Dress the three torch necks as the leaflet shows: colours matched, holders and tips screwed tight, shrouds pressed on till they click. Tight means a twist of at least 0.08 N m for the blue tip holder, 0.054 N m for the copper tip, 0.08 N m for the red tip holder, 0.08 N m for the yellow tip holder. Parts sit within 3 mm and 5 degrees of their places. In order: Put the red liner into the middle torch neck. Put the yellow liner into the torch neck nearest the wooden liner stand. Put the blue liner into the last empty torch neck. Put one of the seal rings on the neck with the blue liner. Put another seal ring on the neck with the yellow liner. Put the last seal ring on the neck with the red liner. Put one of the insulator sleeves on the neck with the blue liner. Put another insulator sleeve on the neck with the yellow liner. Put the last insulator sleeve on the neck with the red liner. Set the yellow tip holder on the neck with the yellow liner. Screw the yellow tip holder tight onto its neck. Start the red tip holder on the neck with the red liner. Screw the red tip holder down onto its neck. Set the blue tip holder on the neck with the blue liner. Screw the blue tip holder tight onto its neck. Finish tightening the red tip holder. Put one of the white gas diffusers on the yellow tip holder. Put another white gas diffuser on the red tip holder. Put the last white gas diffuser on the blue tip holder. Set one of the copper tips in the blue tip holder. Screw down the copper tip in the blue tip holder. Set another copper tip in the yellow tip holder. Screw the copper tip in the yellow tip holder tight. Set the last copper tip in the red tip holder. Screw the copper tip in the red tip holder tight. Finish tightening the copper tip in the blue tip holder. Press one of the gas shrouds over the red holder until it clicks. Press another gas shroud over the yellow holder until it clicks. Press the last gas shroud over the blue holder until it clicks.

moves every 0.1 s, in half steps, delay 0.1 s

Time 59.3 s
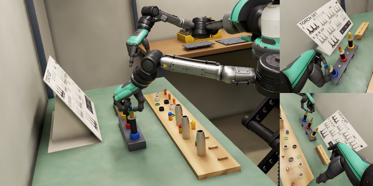C519 R489586604500600500426500433071t515488623i515605624m506543574r491540566l479539560e567569668 L479604503502598520595504470008t518469606i518438608m506456564r490458557l478459552e579571457

L501500503497500501500
L501500503496500500500
L501500503493500502500e499490497
L501502503492500503500
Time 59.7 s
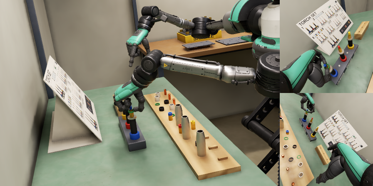C519 R489586604500600500426500433071t515488623i515605624m506543574r491540566l479539560e567569668 L479604503502598518595504470008t517469606i518438608m506456564r490458557l478459552e579571457

L502502501492500503500
L500502500492500503500
L500502500
L500502500
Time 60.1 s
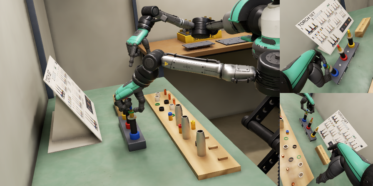C519 R489586604500600500426500433071t515488623i515605624m506543574r491540566l479539560e567569668 L479605503499599512595505470008t517469606i518438608m506456564r490458557l478459552e579570457

hold
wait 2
L500500500498500499500
hold
hold
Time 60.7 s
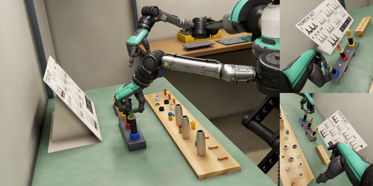C519 R489586604500600500426500433071t515488623i515605624m506543574r491540566l479539560e567569668 L479605503499599512595504470008t517469606i518438608m506456564r490458557l478459552e579570457

hold
hold
hold
Lt499499499
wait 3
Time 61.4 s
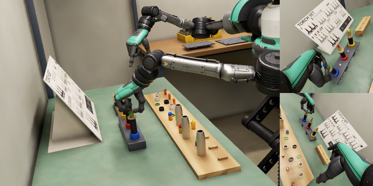C519 R489586604500600500426500433071t515488623i515605624m506543574r491540566l479539560e567569668 L479605503499599512595504470008t517469607i518439608m506456564r490458557l478459552e579570457

hold
L502502501
L502506501
L500512500
L500516500
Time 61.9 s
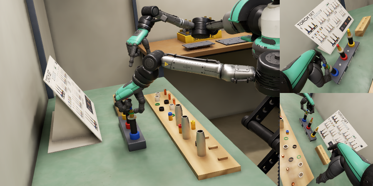C519 R489586604500600500426500433071t515488623i515605624m506543574r491540566l479539560e567569668 L479605503499599512595504470008t517469607i518439608m506456564r490458557l478459552e579570457

L502514501
L502510501i501503498
L500504500500504500500t500499500i500501500
L500502500500508500500t500501500i500499500
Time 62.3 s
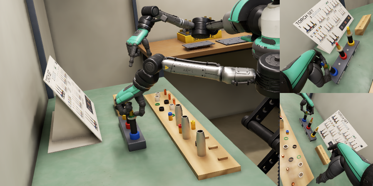C519 R489586604500600500426500433071t515488623i515605624m506543574r491540566l479539560e567569668 L479608503499599512595504470008t517469606i518438608m506456564r490458557l478459552e579571457

L500502500t500502500
R500500500 Lt500503501i500498500
Lt500503500i500497500
Lt499507502i499494500m500500502r500501501l500500501
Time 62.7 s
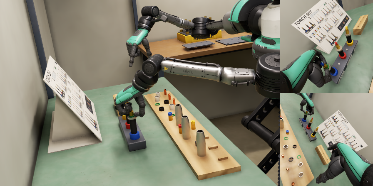C519 R489586604500600500426500433071t515488623i515605624m506543574r491540566l479539560e567569668 L479608503500599512594504466010t517471606i518437608m506456564r490458557l478459552e579571457

Lt500507502m500501505r500500502
Lt500506501m500501507r501503504l501502505
Lt501500499m500500506r500501506
Lm500500505l500500503
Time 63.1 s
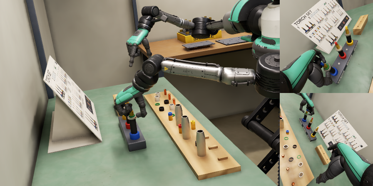C519 R489586604500600500426500433071t515488623i515605624m506543574r491540566l479539560e567569668 L479609503500599512594504466019t517478608i517432608m506457569r490459559l478460554e579571457

Lt500498499r500499503l500500503
Lr500500502l500500502
Lt500499500r500500502
hold
Lr500500501
R503500499t500508502i499493502 L500496500
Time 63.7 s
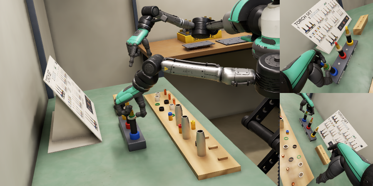C519 R489586604500600500426500433071t515488623i515605624m506543574r491540566l479539560e567569668 L479608503500599512594504466017t517475607i517431608m506457574r490459566l478461559e579571457

R504510495500498500500t500514502i499487502 L500484500
R508522490500496500500t500515500i500485499 L503466499
R515542478498492499500t500512495i500489496 L503442497
R522558464498490499500t500510489i500491489 L507426492l500500501
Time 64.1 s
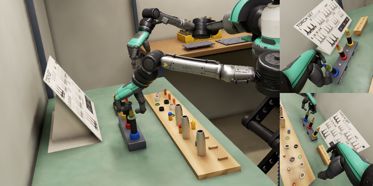C519 R490589602500600500427500431049t515503624i515590625m506543574r491540566l479539560e568570669 L479604503500599512594504466017t517475607i517431608m506457574r490460566l479461559e579570457

R531570452500488500500t501511484i501489484 L527428474498500499500
R536574445500488500500t501510487i501490487 L551446451496498499500e539474453
R535582447500490500500t501511492i501490493 L566462433496498500500
R530588454500492500500t500506498i499501500 L575476426494498498500
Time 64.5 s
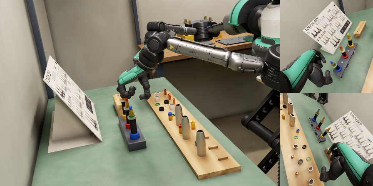C519 R496604592500600500434500425029t516516608i516576609m506543574r491540566l479539560e569574669 L486591496499600510594504467017t517475607i517431608m506457574r490460566l478461560e582565452

R524594466t500504499i500497499m500500498r500500498l500500498 L578486425494498498500
R516590476t500500499i500497499m500500501r499500500l500499500 L578490425494498498500
R509568486497498501500t501502500i501494499m500500501l500499500e507514498 L578494425494498498500
R505544493t501502500i501496500m500500501r500500501l500500501 L578494425494498498500
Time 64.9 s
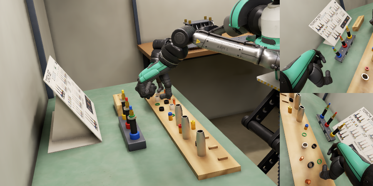C519 R501623585501600500436501423022t516521606i517572608m506543574r490540565l479539559e570580667 L502587480499600505595502469017t517475607i517431608m506457574r490460566l478461560e598564440

R503520499 L575494426494500498500
Rt500503500i500499500 L571494431494500498500
R500500500t500501499i500498499m500500499r500500499l500500499 L555496446494500498500
Ri500499500m499500500r500501500l501500500 L537498465
